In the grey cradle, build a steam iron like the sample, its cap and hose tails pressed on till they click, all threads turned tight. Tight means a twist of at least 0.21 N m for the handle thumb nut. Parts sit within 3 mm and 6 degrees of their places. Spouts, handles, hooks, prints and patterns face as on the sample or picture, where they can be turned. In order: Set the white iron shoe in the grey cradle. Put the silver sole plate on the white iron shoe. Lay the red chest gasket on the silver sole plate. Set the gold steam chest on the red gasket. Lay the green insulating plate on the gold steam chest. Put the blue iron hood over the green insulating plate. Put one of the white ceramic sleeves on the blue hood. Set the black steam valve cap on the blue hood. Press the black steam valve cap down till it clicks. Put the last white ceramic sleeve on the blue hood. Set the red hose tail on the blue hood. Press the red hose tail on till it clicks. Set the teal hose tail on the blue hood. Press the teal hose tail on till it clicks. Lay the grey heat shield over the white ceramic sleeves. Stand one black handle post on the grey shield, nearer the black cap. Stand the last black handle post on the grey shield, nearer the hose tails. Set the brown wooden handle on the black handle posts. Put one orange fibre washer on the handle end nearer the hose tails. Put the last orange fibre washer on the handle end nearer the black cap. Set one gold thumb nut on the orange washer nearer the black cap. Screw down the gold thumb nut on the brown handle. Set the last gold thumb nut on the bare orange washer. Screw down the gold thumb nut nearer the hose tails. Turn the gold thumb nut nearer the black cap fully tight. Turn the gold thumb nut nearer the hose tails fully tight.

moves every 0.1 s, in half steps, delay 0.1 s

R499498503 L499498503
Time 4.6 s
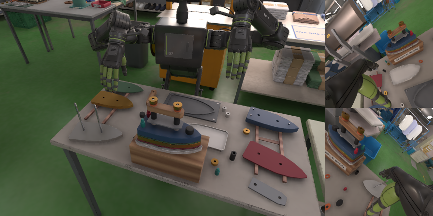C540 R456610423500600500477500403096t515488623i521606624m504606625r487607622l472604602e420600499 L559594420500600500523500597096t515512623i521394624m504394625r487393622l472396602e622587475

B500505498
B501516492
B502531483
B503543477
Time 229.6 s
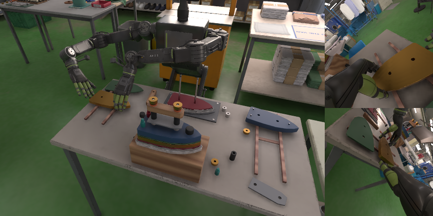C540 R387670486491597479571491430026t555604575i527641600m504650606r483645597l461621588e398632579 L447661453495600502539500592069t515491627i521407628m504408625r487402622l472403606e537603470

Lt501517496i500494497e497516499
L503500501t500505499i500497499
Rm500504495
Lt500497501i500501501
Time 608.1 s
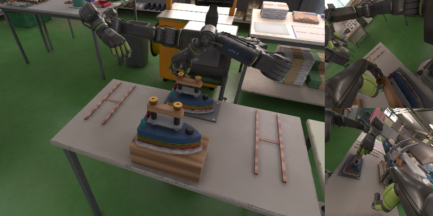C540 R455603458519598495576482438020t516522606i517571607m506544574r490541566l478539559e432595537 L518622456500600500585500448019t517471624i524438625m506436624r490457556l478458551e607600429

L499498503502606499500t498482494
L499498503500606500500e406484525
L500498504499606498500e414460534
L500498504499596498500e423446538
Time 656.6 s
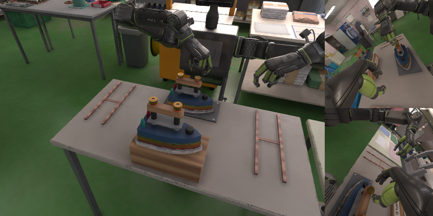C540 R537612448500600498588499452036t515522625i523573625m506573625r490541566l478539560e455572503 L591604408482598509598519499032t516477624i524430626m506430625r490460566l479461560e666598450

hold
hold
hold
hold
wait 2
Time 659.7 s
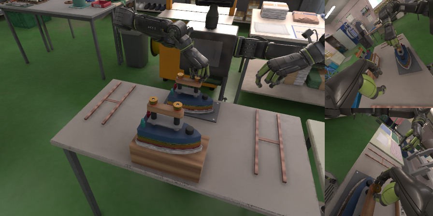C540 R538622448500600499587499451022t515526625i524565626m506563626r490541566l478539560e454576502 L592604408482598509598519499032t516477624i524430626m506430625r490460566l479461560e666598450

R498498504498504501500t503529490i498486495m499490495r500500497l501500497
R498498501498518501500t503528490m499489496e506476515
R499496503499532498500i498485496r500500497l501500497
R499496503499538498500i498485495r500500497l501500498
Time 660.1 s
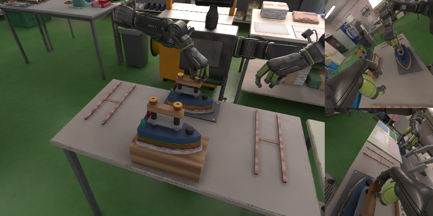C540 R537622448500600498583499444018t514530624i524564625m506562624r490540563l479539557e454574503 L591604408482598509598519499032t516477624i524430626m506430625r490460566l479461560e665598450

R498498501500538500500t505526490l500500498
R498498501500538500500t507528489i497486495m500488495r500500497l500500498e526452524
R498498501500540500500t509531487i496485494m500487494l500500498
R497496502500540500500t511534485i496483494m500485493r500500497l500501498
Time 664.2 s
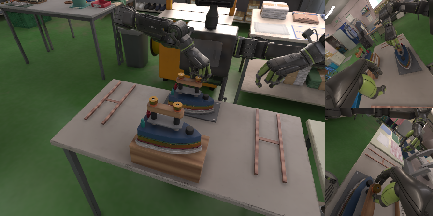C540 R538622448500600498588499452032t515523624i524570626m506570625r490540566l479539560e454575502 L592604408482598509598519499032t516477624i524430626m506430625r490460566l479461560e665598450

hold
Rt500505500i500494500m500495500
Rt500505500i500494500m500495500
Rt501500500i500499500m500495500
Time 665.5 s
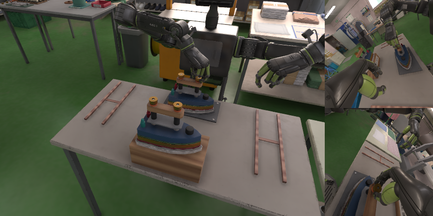C540 R538622448500600498581499441018t513530624i524563625m506563625r491540561l479540555e455571505 L592604408482598509598519499032t516477624i524430626m506430625r490460566l479461560e665598450

R497498499500540500500t507530488i497485495m499486494l500500498e526452524
R496498498500540500500t510532486i496483494m500485493r499501498l500501498
R495496499500540500500t512534484i496482493m500484492
R495496499500540500500l500501499
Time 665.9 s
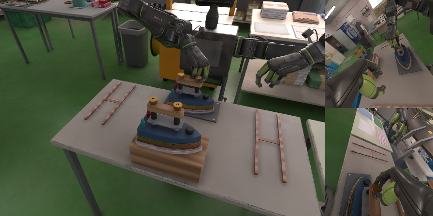C540 R539622449500600498561499420016t509531623i525562625m505563625r490540558l479540552e460562509 L592604408481598509598519499032t516477624i524430626m506430625r490460566l479461560e665598450

R497496499498540501500r500501499l500501499
R498496501498540501500t514533485i496481492m499485493e549454520
R498496501500540500500
R499496503500538500500t515533485i495480492m500488495r500502499
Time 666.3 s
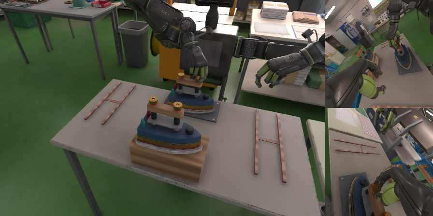C540 R538622448500600498535498406014t508532623i525562625m506561623r490541557l478541551e468553513 L591604408482598509598519499032t516477624i524430626m506430625r490460566l479461560e665598450

R499496503500526500500
Rt518533484
hold
hold
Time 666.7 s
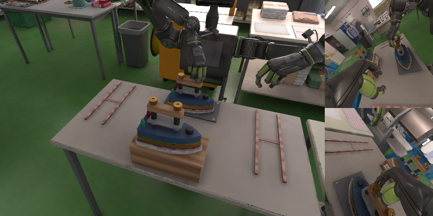C540 R538622448500600498518498402012t508533623i523563625m506558623r490543556l478541551e474549515 L592604407482598509598519499032t516477624i524430626m506430625r490460566l479461560e665598450

Rt513525490i499483494m500496498
Rt504508498i500494499m500499500
Rt499499500i500501500m500502500
Rt499497500i499503500m500504500
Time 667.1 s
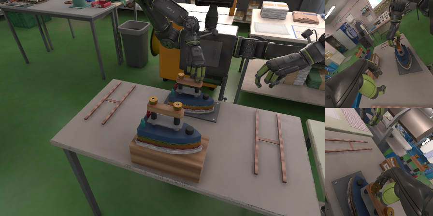C540 R537622448500600498517498402012t510533623i523564626m506556622r490543556l478541551e474549515 L591604408482598509598518499032t516477624i524430626m506430625r490460566l479461560e665598450

Rt500495500i499505500m500505500
Rt504491500i500508499m500511501r500498504l500500503
Rt507491501i501504499m500512502l500499503
Rt507494501m500510502r500498507l501498506
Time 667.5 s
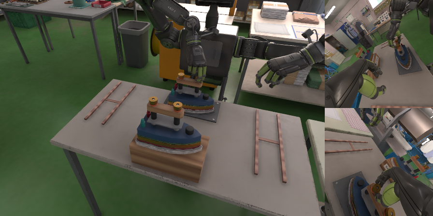C540 R538622448500600498517498402024t509527623i522569626m506563623r490543557l478541552e474549515 L592604408481598509598519499032t516477624i524430626m506430625r490460566l479461560e665598450

Rt503499501i501499500m500503501r500500504
Rt501502501m500499501r500500504l500500503
Rl500500502
Rr500500502l500500502
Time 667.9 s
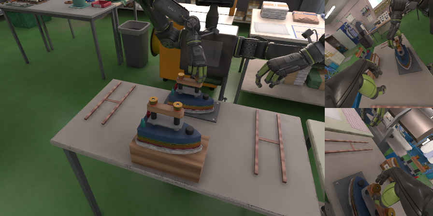C540 R538622448500600498518498402033t515522624i524571625m506571625r490541564l479540558e474549515 L592604408482598509598519499032t516477624i524430626m506430625r490460566l479461560e665598450

hold
Rr500499501
R501498502r500499501
R501498502500494500500
R501498502500466500500
R499498503500436500500e433554477
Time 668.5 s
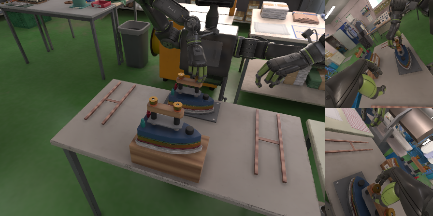C540 R539622448500600498519498402032t515523625i524570625m506570625r490540566l479539559e474549515 L592604408482598509598519499032t516477624i524430626m506430625r490460566l479461560e665598450

R497500502500424500500
R498500501500420500500
R500500500500420500500
R498498501500426500500e468576456
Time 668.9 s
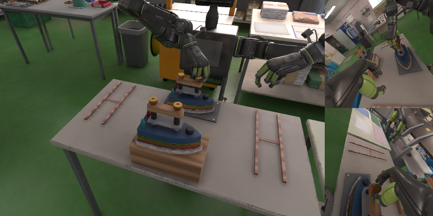C540 R539622448500600498565499424032t515523625i524570625m506570625r490540566l479539559e459564508 L591604408482598509598519499032t516477624i524430626m506430625r490460566l479461560e665598450

R499498503499452498500
hold
hold
hold
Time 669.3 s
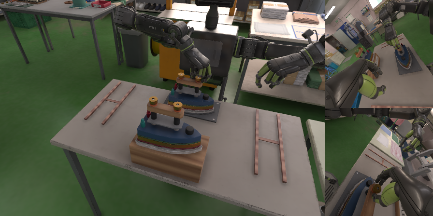C540 R539622448501600498588499452032t515523625i524570625m506570625r490540566l479540559e454575502 L592604407482598509598519499032t516477624i524430626m506430625r490460566l479461560e665598450

Rt500506500i500496500m500495500
hold
R498498501t500506500i500496500m500495500
Rt500500499i500496501m500495500
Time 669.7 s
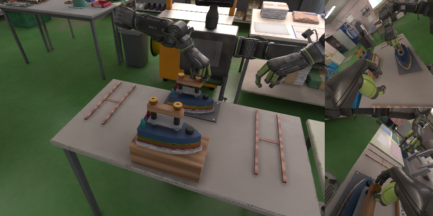C540 R539622448501600498588499452025t515527625i524568625m506567626r490540566l479540559e454575502 L592604408482598509598519499032t516477624i524430626m506430625r490460566l479461560e665598450

R499498503498502501500i500496500m500495499
Ri500495500m500499500
Rt500502500i500498500m500499500
Rt501516496i499493498m500493497r500500499l500500499
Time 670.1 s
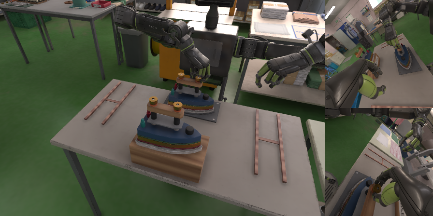C540 R539622448500600498587499451023t515526624i524564626m506564626r490540566l479540559e455574502 L592604407482598509598519499032t516477624i524430626m506430625r490460566l479461560e665598450

Rt502527491i498488495m500487494r500500497l500500497
R497498502500504500500t503527491i498487495m499486494l501500497
R498498501500518500500i498487495m499486494r500500497
R498498501500532500500t502525491r500500497l501501498
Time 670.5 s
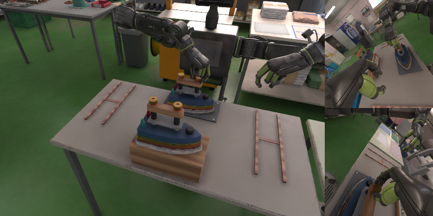C540 R538622448500600498587499450018t516529624i524563625m506563625r490540563l479540557e454574503 L591604408482598509598519499032t516477624i524430626m506430625r490460566l479461560e665598450

R498498501500538500500t503527490i497486495l500500498
R498498501500538500500t505531487i497484494m500485493r500500497l500500498e521454525
R497498499500540500500t507534486i496483494m500483492r500500497l500500498
R496498500500540500500t509535484i496482493m500482491l500501498
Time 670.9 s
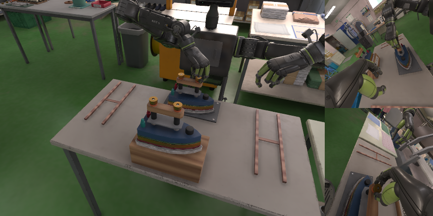C540 R539622448500600498571499430017t511530624i525562625m506562625r491540560l479540555e457566507 L592604408482598509598519499032t516477624i524430626m506430625r490460566l479461560e665598450

R496498500498540501500t511535484r500501498l500501498
R496498500498540501500t512535484l500501498
R497496502500540500500
R497496502500540500500t514535484r499501499l500501499e546456519
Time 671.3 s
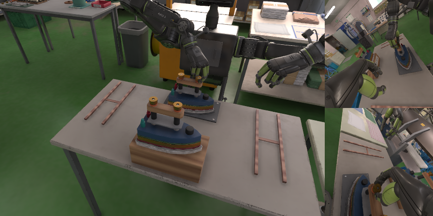C540 R539622448500600498548498413016t509530623i525561625m509562625r491541558l479541552e464557512 L592604408482598509598519499032t516477624i524430626m506430625r490460566l479461560e665598450

R497498502500540500500
R497496502500538500500t518534484m496481490r499501499
R497496502500526500500
Rt521535484m496480490r500502499
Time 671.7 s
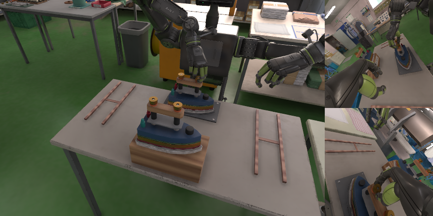C540 R539622448500600498522498403015t506531623i525560625m509562625r490541557l478542551e473549515 L592604408482598509598519499032t516477624i524430626m506430625r490460566l479461560e665598450

hold
Rt521535483i496483493
Rt516528489i496486495m498488494
Rt504509497i498494498m500499499
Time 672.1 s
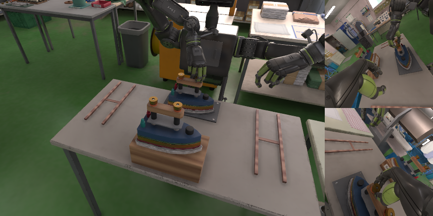C540 R538622448500600498518498402014t510531623i525562625m507558624r490543556l478542551e474548515 L591604408482598509598518499032t516477624i524430626m506430625r490460566l479461560e665598450

Rt498499500i499500500m501505502r500499500
Rt498496500i500502500m502507501
Rt499495500i500504500m502508501
Rt504492500i499508499m501510500r500500503l501498502
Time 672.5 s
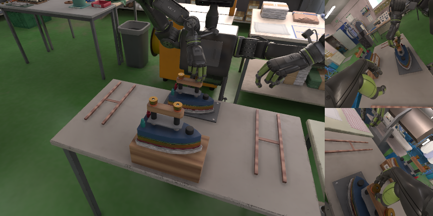C540 R538622448500600498518498402019t507529623i525564626m507562625r490542556l478542551e474548515 L592604408482598509598519499032t516477624i524430626m506430625r490460566l479461560e665598450

Rt507494501i499506500m499506500r500499504l500499503
Rt506497501i499503500r500498507l501498506
Rt504501501l500499504
Rr500499504
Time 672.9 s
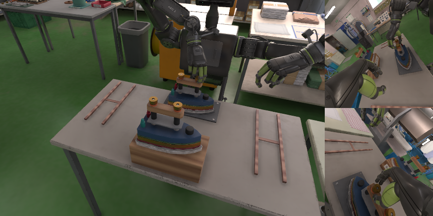C540 R538622448500600498518498402034t513522624i524571625m507571625r490541560l478540554e475548515 L592604408482598509598519499032t516477624i524430626m506430625r490460566l479461560e665598450

Rr500500502l500500502
Rr500500502l501499502
Rr500500502l500500502
Rl500500502
R499498503l500500501
R502498503500494500500
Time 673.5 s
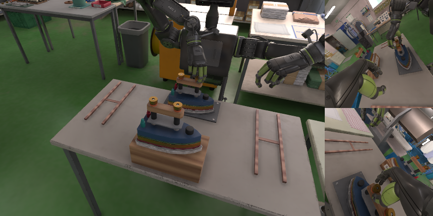C540 R538622448500600498518498402032t515523624i524570625m507571625r490540566l478539559e475548515 L592604408482598509598519499032t516477624i524430626m506430625r490460566l479461560e665598450

R502500503500466500500
R499500503500436500500e431556478
R496498500500424500500
R498498501500420500500
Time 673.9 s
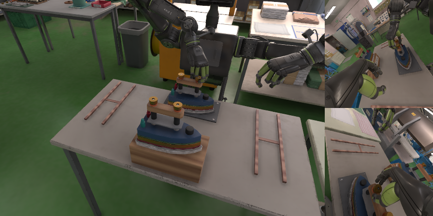C540 R539622449499600498541499409032t515523624i524570625m507571625r490540566l478539560e467554513 L592604408481598509598519499032t516477624i524430626m506430625r490460566l479461560e665598450

R498498501500420500500
R498498501500426500500e465578456
R499498503499452498500
hold
